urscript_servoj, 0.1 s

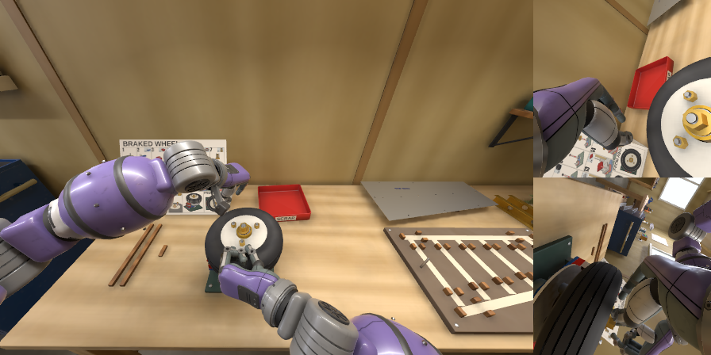R joints 41 31 -60 138 -8 -47 -43, 402 59 994, 96 15 -25, -15 99 0, 8, tips 15 30 124, 15 64 126, 6 43 74, -10 40 66. L joints 89 41 -64 115 40 -75 21, 555 95 1029, 33 23 -92, -75 65 -11, 9, tips 15 -30 125, 15 -64 125, 6 -44 74, -10 -40 66. Torso joints 454. Base. Head 0 34. Camera 165 0 1357, 83 0 -56, 0 -100 0
servoj([0.7153, 0.5426, -1.0534, 2.4123, -0.1465, -0.8142, -0.7446]) # right
rq_move(233) # right
set_thumb([0.015, 0.030, 0.124]) # right
set_index([0.015, 0.064, 0.126]) # right
set_middle([0.006, 0.043, 0.074]) # right
set_ring([-0.010, 0.040, 0.066]) # right
servoj([1.5608, 0.7169, -1.1178, 2.0157, 0.7001, -1.3155, 0.3640]) # left
rq_move(231) # left
set_thumb([0.015, -0.030, 0.125]) # left
set_index([0.015, -0.064, 0.125]) # left
set_middle([0.006, -0.044, 0.074]) # left
set_ring([-0.010, -0.040, 0.066]) # left
set_torso([0.454])
set_base([0.000, 0.000, 0.0000])
set_head([0.0012, 0.6004])

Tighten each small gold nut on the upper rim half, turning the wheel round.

servoj([0.7224, 0.5494, -1.0518, 2.4069, -0.1335, -0.7983, -0.7428]) # right
set_middle([0.007, 0.043, 0.074]) # right
set_thumb([0.014, -0.029, 0.124]) # left
set_base([0.000, 0.000, -0.0001])
